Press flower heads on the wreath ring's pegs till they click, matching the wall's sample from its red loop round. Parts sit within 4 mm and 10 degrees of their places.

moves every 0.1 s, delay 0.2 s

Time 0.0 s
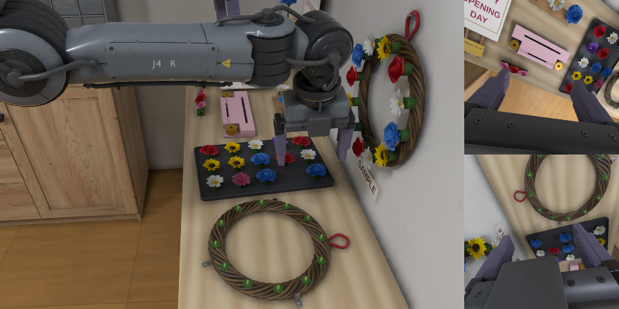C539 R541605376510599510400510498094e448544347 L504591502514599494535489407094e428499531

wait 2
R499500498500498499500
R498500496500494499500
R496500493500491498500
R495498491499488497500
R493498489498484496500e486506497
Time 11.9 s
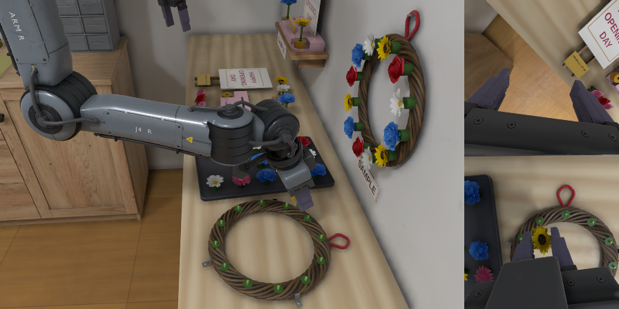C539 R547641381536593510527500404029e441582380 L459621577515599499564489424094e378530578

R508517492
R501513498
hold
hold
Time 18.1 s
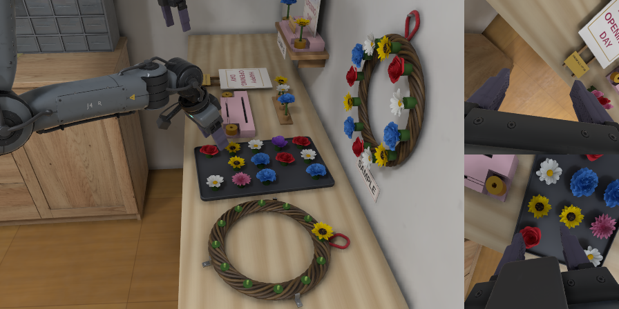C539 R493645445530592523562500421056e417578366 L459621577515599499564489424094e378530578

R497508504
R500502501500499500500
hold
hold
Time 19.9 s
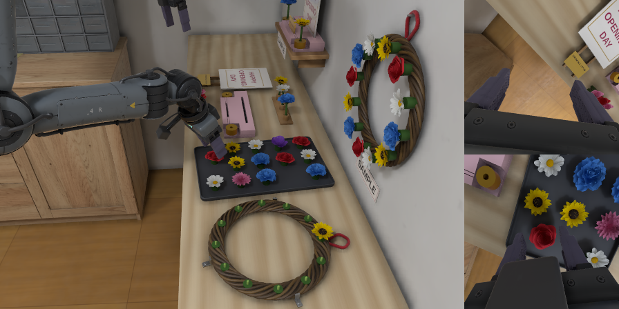C539 R496653441530593523561500421053e416578367 L459621577515599499564489424094e378530578

R500508499
R500503500
hold
R500500500500500500495
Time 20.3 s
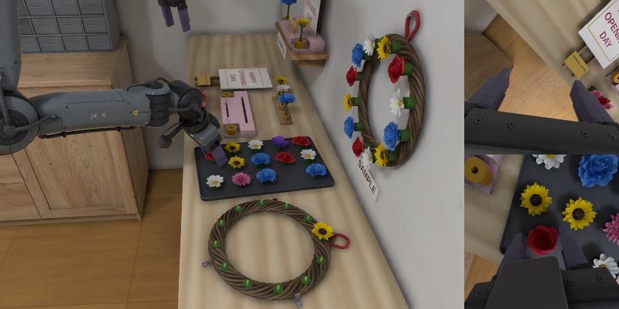C539 R496657441530593523561500421048e417579368 L459621577515599499564489424094e378530578

R500500500
R500500500500500500495
hold
R500500500500500500495
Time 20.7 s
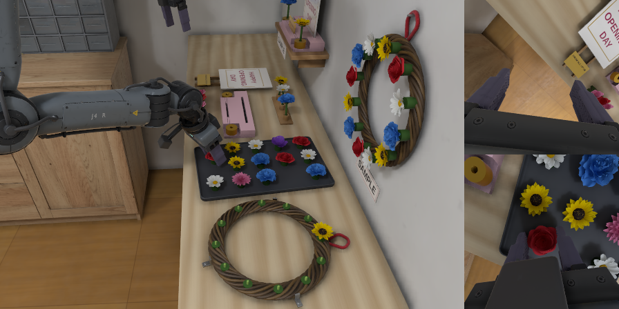C539 R495657441530592523561500421043e417579368 L459621577515599499564489424094e378530578

hold
R500500500500500500495
hold
R500498500
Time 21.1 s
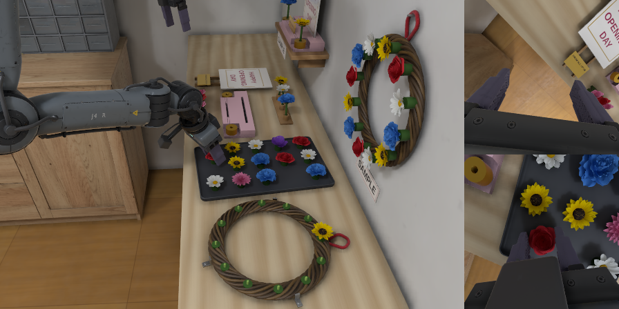C539 R495657441530592523561500421039e417579368 L459621577515599499564489424094e378530578

R500487500500500500496
R502474497500501500496
R508466488500501500505
R515465478500501500500
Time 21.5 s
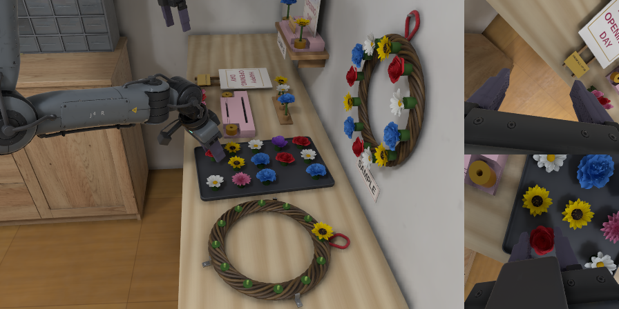C539 R496651441530592523561500420036e416578367 L459621577515599499564489424094e378530578

R523475469500501500505
R528488462500501500500
R530496458500501500505e494504530
R531499456500501500500e504506530
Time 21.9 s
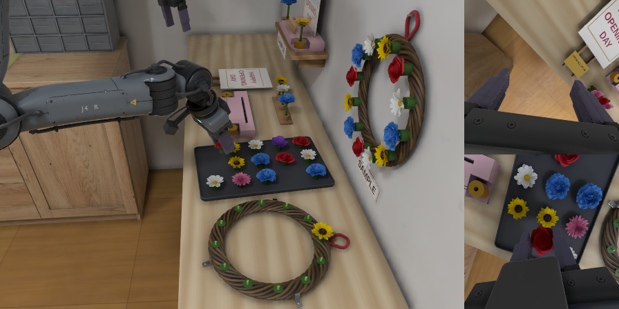C539 R505640427531592523560500420033e411578371 L459621577515599499564489424094e378530578

R530500456500502500505
R530500456
R530501457500501500505
R531500457500501500500
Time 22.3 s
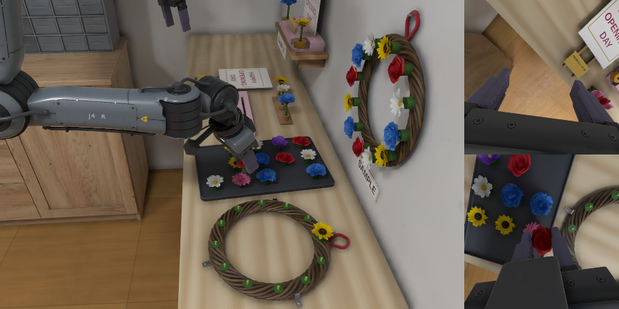C539 R518640408531592522558500418030e416580382 L459621577515599499564489424094e378530578

R531499457
R530500456499502500500
R530500456
R530500457500501500500
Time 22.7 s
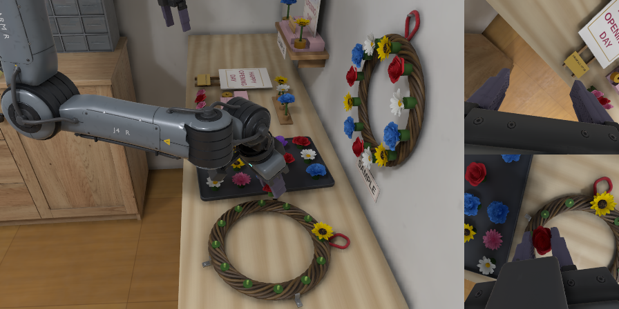C539 R532640389532592522556500417029e431582381 L459621577515599499564489424094e378530578

R531500457500501500500
R530503458
R525509463499502500500e527492480
R519515471
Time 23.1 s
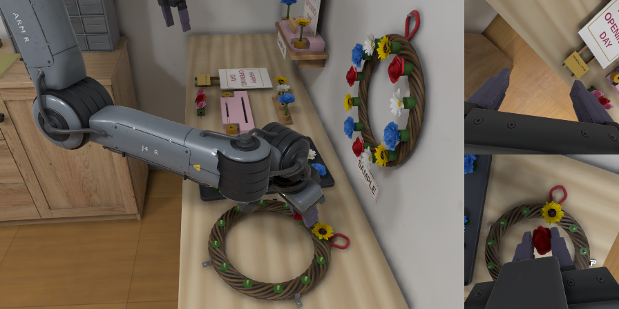C539 R546641370532592522555500417028e448580372 L459621577515599499564489424094e378530578

R511518484500501500500
R504516494
R500510500
hold
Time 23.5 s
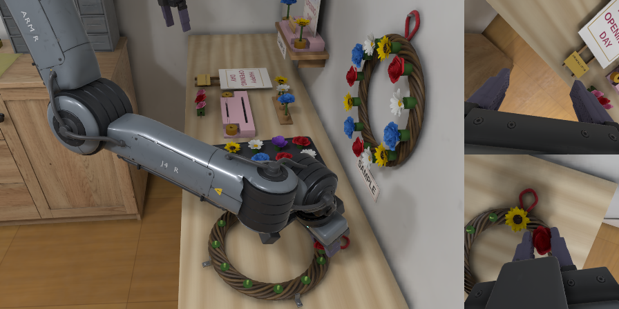C539 R551648361532592521554501416028e454577366 L459621577515599499564489424094e378530578

hold
hold
R501505500
R501510500
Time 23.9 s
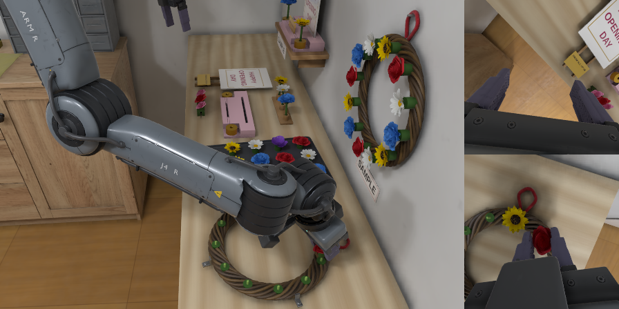C539 R551648361532592521554500416028e453577366 L459621577515599499564489424094e378530578

R500509500
R500505500
hold
hold
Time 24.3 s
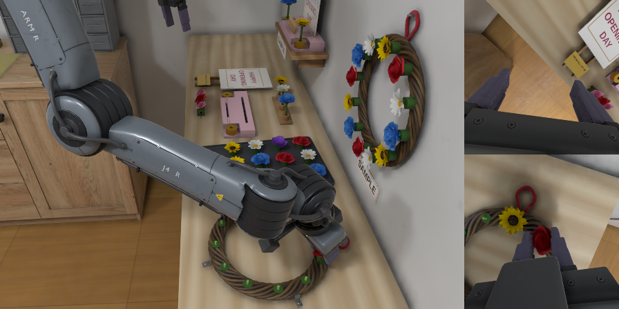C539 R551652361532592521554500416029e454577365 L459621577515599499564489424094e378530578

R500500500
hold
hold
hold
R500500500500500500524
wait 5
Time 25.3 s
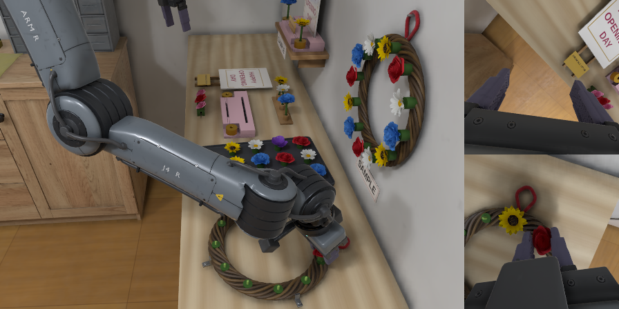C539 R551652361532592521554500416036e454577366 L459621577515599499564489424094e378530578

hold
hold
R501496500
R503485502
R505479503500500500460
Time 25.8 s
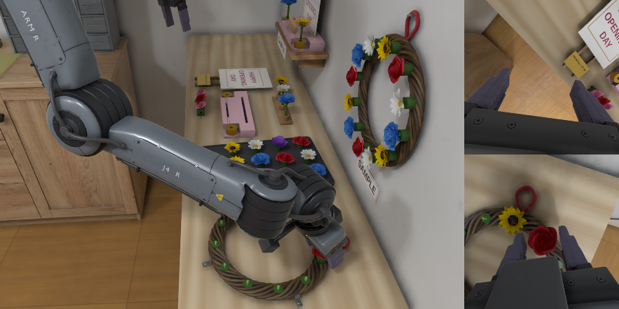C539 R551651361532592521554500416053e454577366 L459621577515599499564489424094e378530578

R504486501
R501495500
hold
hold
